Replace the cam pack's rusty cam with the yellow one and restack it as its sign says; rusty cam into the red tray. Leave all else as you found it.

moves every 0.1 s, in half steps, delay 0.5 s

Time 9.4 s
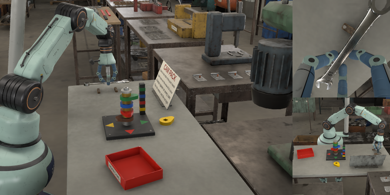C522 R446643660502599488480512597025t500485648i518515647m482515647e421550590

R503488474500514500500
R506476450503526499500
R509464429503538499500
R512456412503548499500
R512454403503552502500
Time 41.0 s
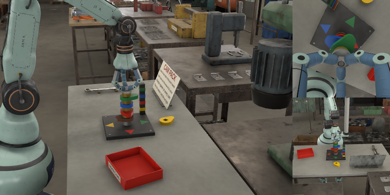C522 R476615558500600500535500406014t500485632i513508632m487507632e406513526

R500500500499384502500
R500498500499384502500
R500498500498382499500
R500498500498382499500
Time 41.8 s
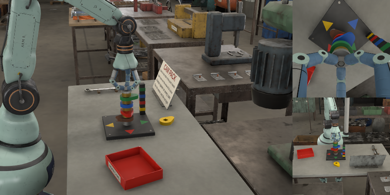C522 R476615558500600500587500550014t500485632i513507632m487507632e406513526

R500498500498384499500
R500498500498382499500
R500498500500382500500
R500500500500384500500
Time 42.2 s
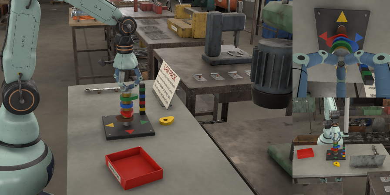C522 R475615558500600500517500599014t500485632i513507632m487507632e406513526

R500500500498382499500
R500498500498380499500
R500498500500410500500i493495495
R500498500500456500500
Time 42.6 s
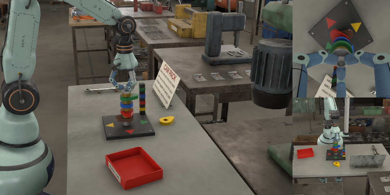C522 R475615558500600500435500576014t500485632i513507632m487507632e405513526

hold
hold
hold
hold
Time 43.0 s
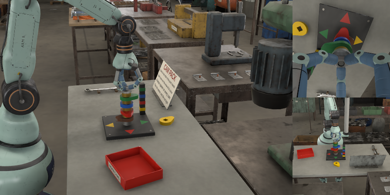C522 R475615558500600500400500501014t500485632i513507632m487507632e405513526

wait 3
R500498500500502500500t500502499i496497498m504498498
R500498500500504500500t500500499i499500500m501500500
Rt500498500i502501500m498501500
R500498500500508500500t500496500i503502500m496502500
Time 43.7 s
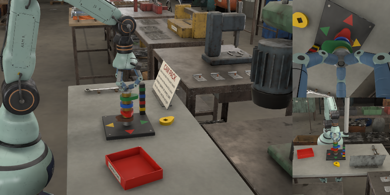C522 R475615558500600500400500491014t500485632i513507632m487507632e405513526

R500500500500546500500t500496499i504502499m496502499
R500500500500588500500t500497500
R500500500500610500500t500498500i502502500m498501500
R500500500502616501500m498501501
R500500500502616501500t500499501i501501501
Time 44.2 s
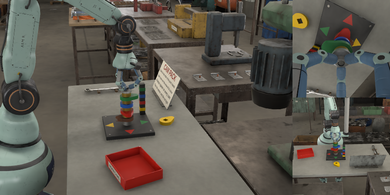C522 R475615558500600500400500492017t500483632i514508632m486508632e405513526

R500500500500618500500i501501501
R500500500500618500500
R500500500500618500500
R500500500500616500500
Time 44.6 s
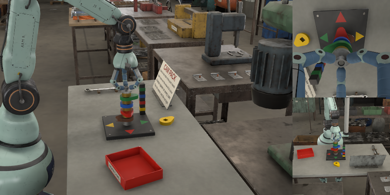C522 R475615558500600500411500546025t500479632i518510632m482510632e405513526

R500500500501616498500
R500500500503618499500
R500500500502618501500
R500500500500616500500
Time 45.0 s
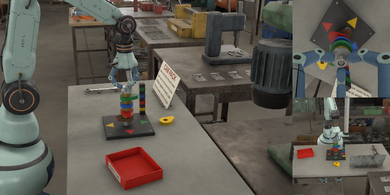C522 R475615558500600500477500597027t500478633i519511632m481511632e405513526

R500500500500616500500
R500500500501618498500
R500500500501616498500
R500500500502618501500
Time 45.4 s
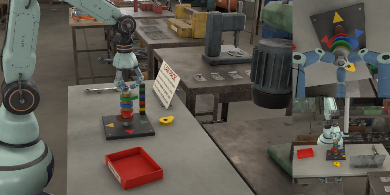C522 R475615558500600500560500580027t500478633i519511633m481511633e405513526

R500500500502618501500
R500500500501616498500
R500500500501616498500
R498500499500616500500
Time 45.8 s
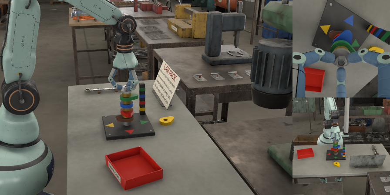C522 R476615558500600500600500506027t500478633i519511633m481511633e405513526

R500500500500616500500
R500500500500618500500
R500500500503610499500
R500500500501568498500
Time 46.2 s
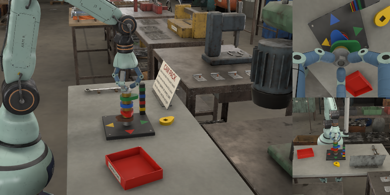C522 R476615558500600500568500427027t500478633i519511633m481511633e405513526

R500500500500524500500
hold
R500500500500500500500
hold
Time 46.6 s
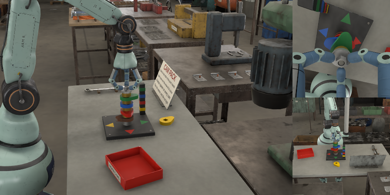C522 R475615558500600500487500401027t500478633i519511633m481511633e405513526

hold
hold
hold
R500502500
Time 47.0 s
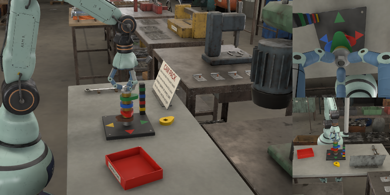C522 R475615558500600500458500409027t500478633i519511633m481511633e405513526

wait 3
Rt500506500i496498500m504498500
hold
Ri496497500m504498500
Rt500504500i496497500m504498500
Rt500499500i496497500m504498500
Ri499500500m504498500
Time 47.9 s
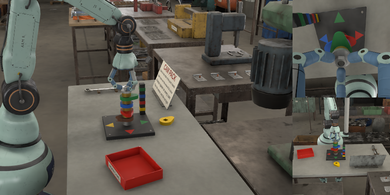C522 R475615558500600500458500409027t500478633i519511633m481511633e405513526

Rt500502498i497499498m502499498
Rt500505497i494497496m505497496
Rt500506497i493496495m506497495
hold
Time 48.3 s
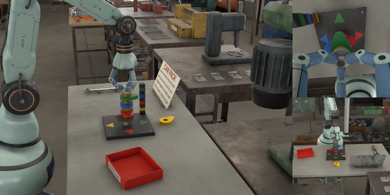C522 R475615558500600500458500409017t500484633i514508633m486508633e405513526

R500500500500476500500t500504498
R500500500500432500500i494497496
R500498500500402500500
R500498500500392500500m506497496
R500500500498390499500t500505497i493496495m507497495
R500500500498390499500i492495495m508496495
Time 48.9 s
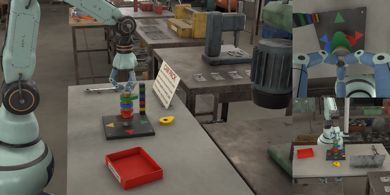C522 R475615558500600500460500408015t500485632i513508632m487507632e405513526

R500498500499390502500t500506496i492495494
R500498500499392502500
R500498500500392500500
R500498500500390500500m509496495
